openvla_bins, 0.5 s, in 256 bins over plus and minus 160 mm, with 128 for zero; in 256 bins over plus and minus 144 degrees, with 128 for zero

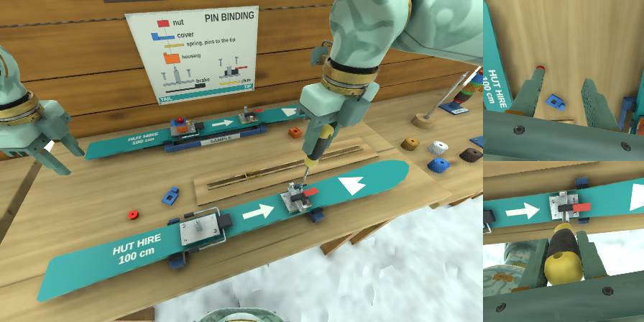R 149 -33 361, -1 66 75, 91 -30 27, 32. L -391 -1 415, -1 66 75, -2 -75 66, 46. Base. Head 0 49. Camera 507, 0 -66 -75

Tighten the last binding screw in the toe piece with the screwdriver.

132 131 125 128 104 101 0 128 128 128 128 128 128 107 128 128 128 128 128
